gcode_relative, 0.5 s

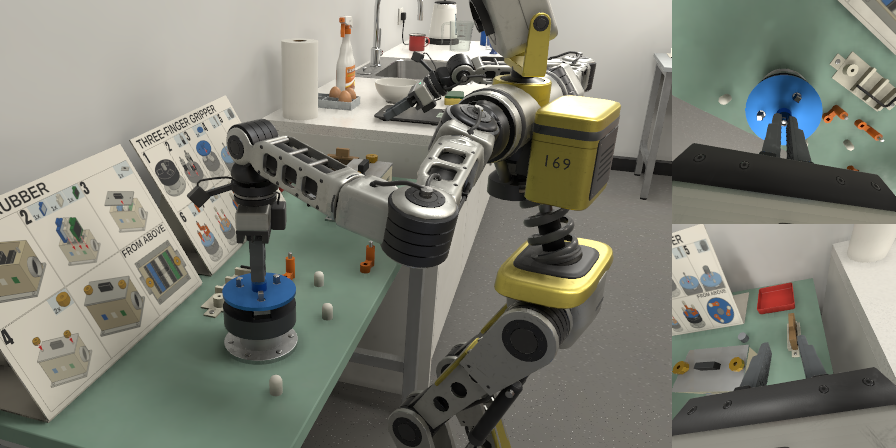R 471 -286 205, 75 32 -58, 39 -92 0, 37. L 260 487 132, 0 0 -100, 57 -82 0, 9. Base. Camera -350 1177 603, 51 -76 -39, -83 -56 1

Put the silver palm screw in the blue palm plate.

T2 G91 G1 X-0.3 Y0.8 Z-1.9 A0.1 B-0.1 C-6.7 S0.3
